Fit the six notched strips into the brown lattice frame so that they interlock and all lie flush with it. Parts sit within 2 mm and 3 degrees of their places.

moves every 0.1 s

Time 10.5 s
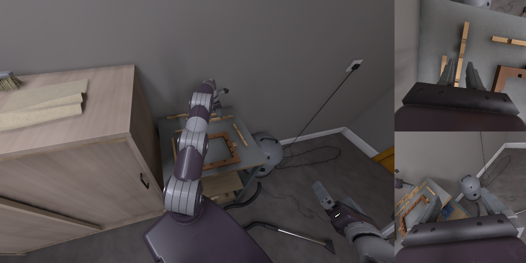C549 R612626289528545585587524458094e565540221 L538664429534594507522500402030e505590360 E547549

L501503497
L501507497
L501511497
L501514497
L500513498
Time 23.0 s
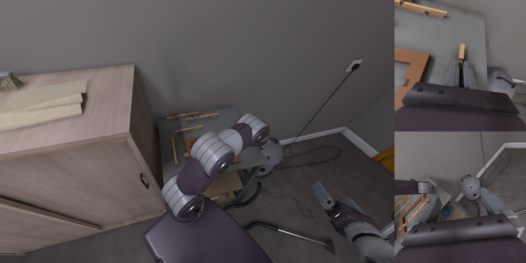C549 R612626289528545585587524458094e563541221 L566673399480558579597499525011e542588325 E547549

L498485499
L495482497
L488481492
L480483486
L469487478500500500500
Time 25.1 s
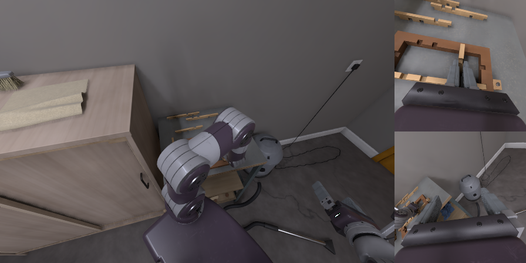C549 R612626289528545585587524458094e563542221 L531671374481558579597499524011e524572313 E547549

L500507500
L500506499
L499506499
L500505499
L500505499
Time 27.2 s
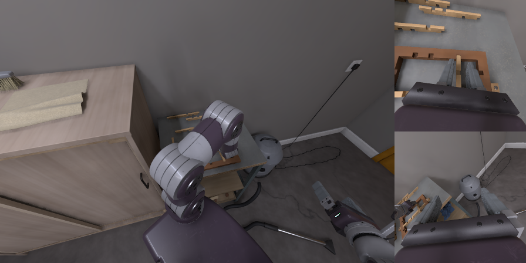C549 R612626289528545585587524458094e563542221 L530666381495566575600499507030e514565315 E547549

L490495525480521500500
L489495527480522501500
L488494532487525502500
L486493537494528501500
L483493538502529499500e474539503
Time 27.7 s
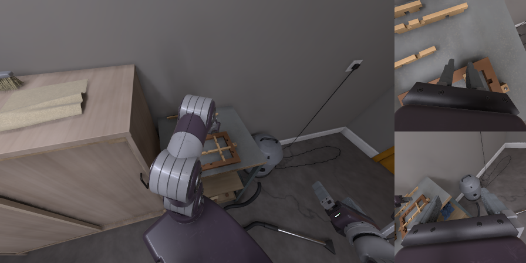C549 R612626289528545585587524458094e563542221 L524664397521584550593499463030e499568319 E547549

L485492540508530495500
L489493544513530491500e477534528
Re503497501 L490495542514529488500e476536534
L490496540513528486500
L490496537510527486500
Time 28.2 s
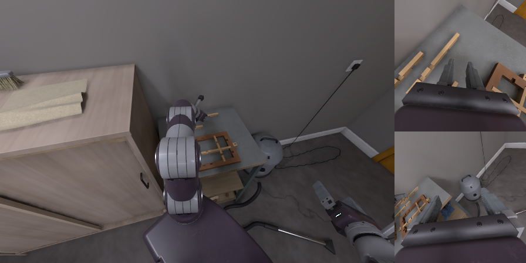C549 R612625289528545585587524458094e564541221 L517661420559568543560499420030e486586335 E547549

L490500532507524489500
L491504527505521491500
L494508520504516494500e485541537
L496510514502511496500e491531528
L499508508501506498500e495520517
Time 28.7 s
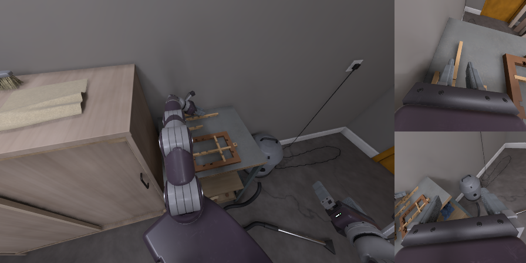C549 R612625289528545585587524458094e564541220 L512663432579557522527499404030e477608355 E547549

L501506503501503499500e499510508
Le500503503
L502500500
hold
hold
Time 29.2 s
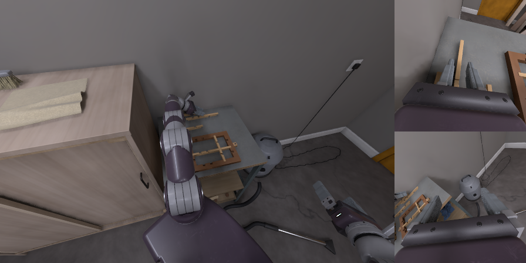C549 R612625289528545585587524458094e564541221 L512665434580556520525499403030e476610358 E547549

hold
hold
hold
L501498498
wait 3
L501502499
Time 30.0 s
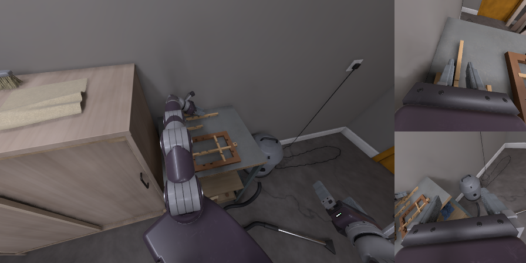C549 R612625289528545585587524458094e564541221 L512665434580556520525499403030e476610358 E547549

L502505499
L502508499
L501510499
L500510499
L500509499
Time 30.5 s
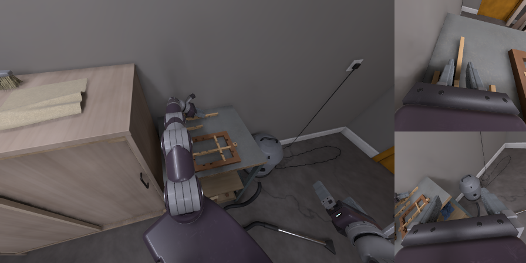C549 R612625289528545585587524458094e564541220 L513670434580556520525499403030e477614358 E547549

L500507499
L500505498
L500502499
hold
hold
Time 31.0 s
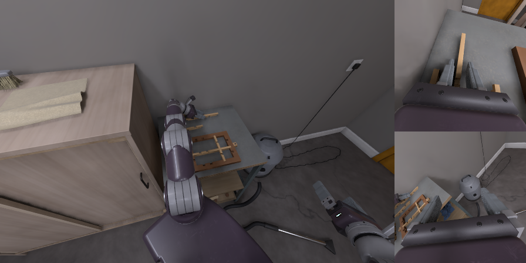C549 R612625289528545585587524458094e564541221 L513672434580556520525499403030e477616358 E547549

hold
L500499498500501500470
hold
hold
L500498499
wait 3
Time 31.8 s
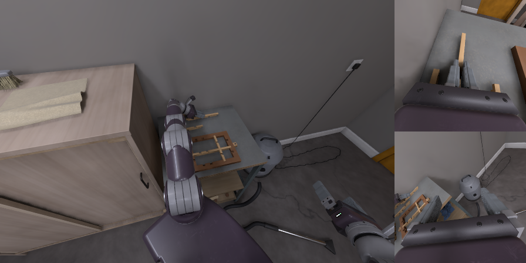C549 R612625289528545585587524458094e564541221 L513672434581556519524499403011e477616358 E547549

L500494499
L500490499
L500485497
L501481494
L502480485
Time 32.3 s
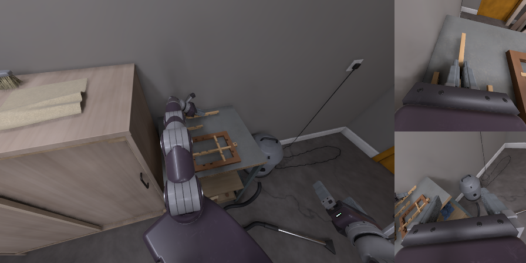C549 R612625289528545585587524458094e564541220 L513666432580556520524500403011e477611357 E547549

L504482474
L507485461
L509487450
R500499498 L510490443
L510491441
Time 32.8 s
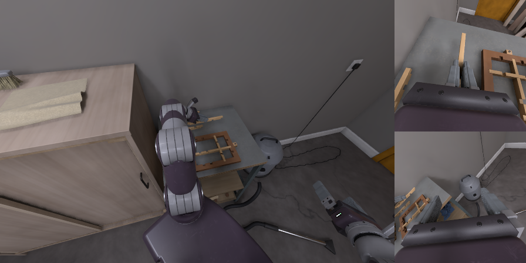C549 R612625289528545585587524458094e564541221 L517660409580556521525500403011e479590343 E547549

L510493441499502500500
L510496441
L511498441
L511500441
Re500500501 L511502441e505478474
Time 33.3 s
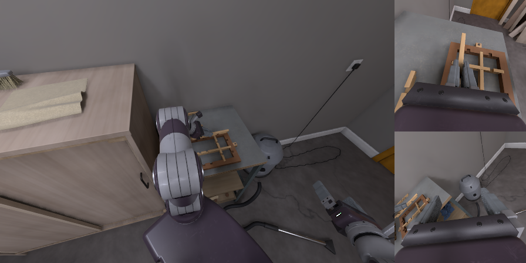C549 R612625289528545585587524458094e563541221 L522659379580556521525501403011e483576323 E547549

Re500501500 L511503442499502499500e503476483
Re500501500 L510506447e501481490
L508510454499502500500
L506512465
L505512475
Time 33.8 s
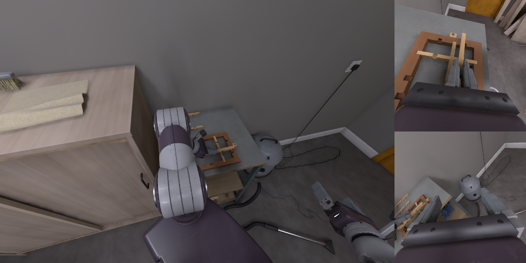C549 R612627289528545585587524458094e563542221 L526665356580556520524500403011e484571315 E547549

L503509486
L501506494
L500503498
hold
hold
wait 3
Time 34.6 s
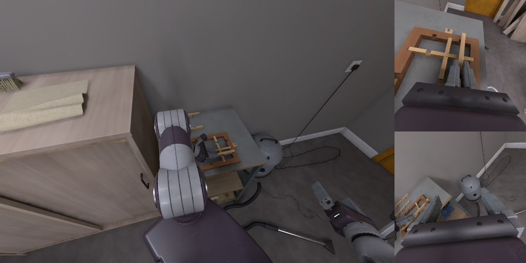C549 R612627289528545585587524458094e563542221 L526668353581556519523500403011e484572315 E547549

L499500501
hold
hold
hold
L500501501
L500504502e499504506
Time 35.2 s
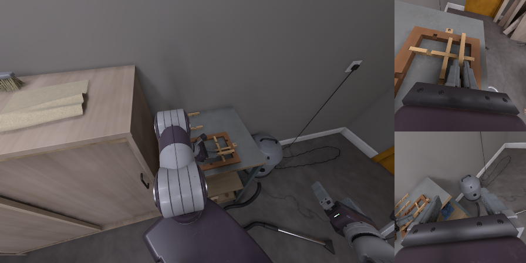C549 R612627289528545585587524458094e563542221 L526668354581556519523500403011e484573315 E547549

L500507501e498505509
L500508500e498505510
L500507500e498505509
L500506500e498505508
L500506499e498504507
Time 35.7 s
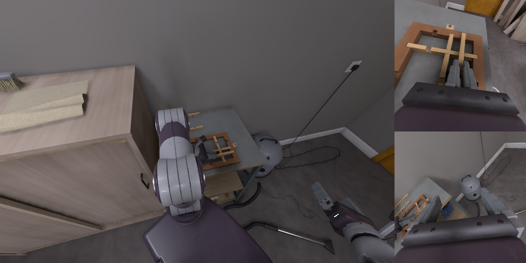C549 R612627289528545585587524458094e564543221 L526673354581556519523500403011e483576320 E547549

L500506499e498504507
L500507499e499505506
L500506500e499505504
Le500503502
hold
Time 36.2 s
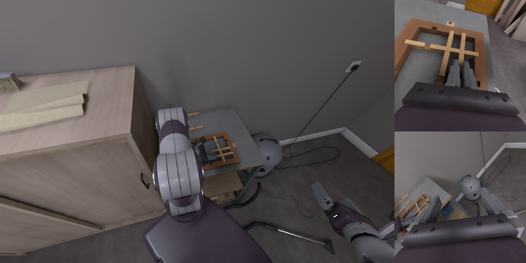C549 R612627289528545585587524458094e564543221 L526675355581556519523500403011e482577323 E547549

hold
L500501499500500500519
hold
L501499500
L500497500
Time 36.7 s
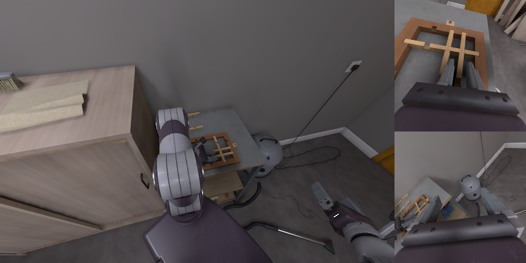C549 R612627289528545585587524458094e564543221 L526675354581556519523500403030e483577322 E547549

L500495499
L500492499
L499487501
L498483504
L493482512500500501500
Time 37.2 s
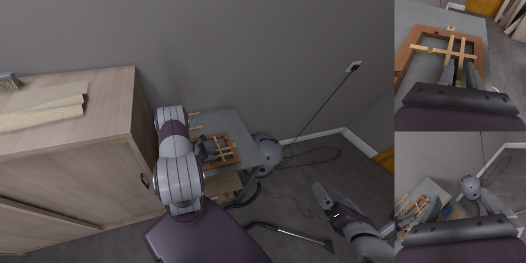C549 R612627289528545585587524458094e564543221 L526670355580556519524500403030e483573320 E547549

L486483522500500502500
L479485534499499504500
L474487544499499505500
L470489550499499505500
L468491552499498505500
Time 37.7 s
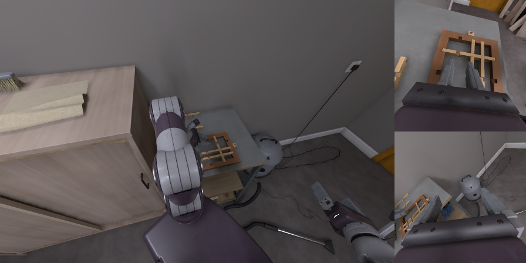C549 R612627289528545585587524458094e564543221 L514663374576562519524500403030e479570326 E547549

L468495553499498505500
L469498552499498505500
L471502547499498505500
L475505541500498505500
L481508532
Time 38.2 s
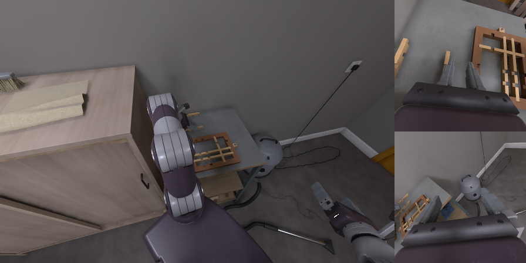C549 R612627289528545585587524458094e564543221 L498663400570569519527499404030e473577339 E547549

L487509522500499502500
L493508511500499502500
L498505504
L501502500
hold
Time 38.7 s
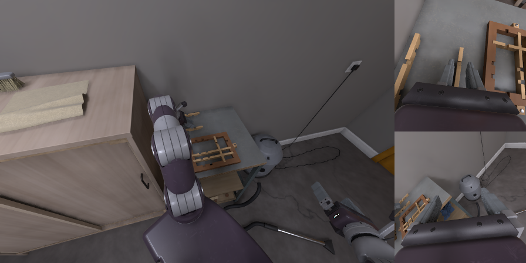C549 R612627289528545585587524458094e564543221 L495666407568571519527500404030e471583344 E547549

hold
hold
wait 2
L501498498
hold
hold
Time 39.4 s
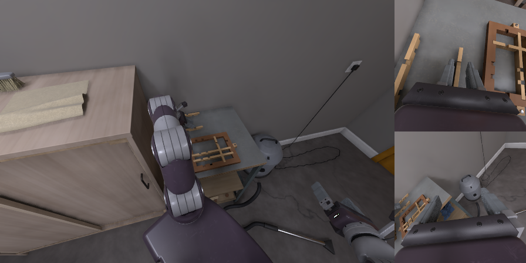C549 R612627289528545585587524458094e564543221 L495666406568570519528500404030e471582344 E547549

L500499499
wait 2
L500502499
L501506499
L501510499
L501512499
L500512499
